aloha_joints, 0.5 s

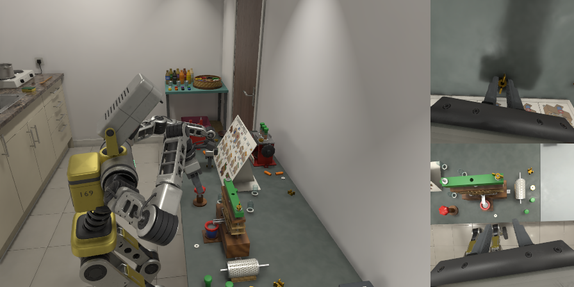R joints 137 71 -86 128 -62 109 -119, 295 -270 335, 30 0 -96, 0 -100 0, 44. L joints 86 44 -101 56 -85 76 -9, 556 377 15, 0 0 -100, 35 94 0, 18. Torso joints 356. Base. Camera 54 -1115 911, 30 85 -43, 94 -33 2
[1.498, 0.768, -1.770, 0.983, -1.476, 1.332, -0.153, 0.16, 2.392, 1.246, -1.500, 2.228, -1.075, 1.904, -2.071, 0.40, 0.356, 0.000, 0.000, 0.000]

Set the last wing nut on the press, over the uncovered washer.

[1.541, 0.784, -1.761, 1.010, -1.477, 1.379, -0.159, 0.12, 2.392, 1.247, -1.500, 2.229, -1.075, 1.904, -2.071, 0.40, 0.356, 0.000, 0.000, 0.000]
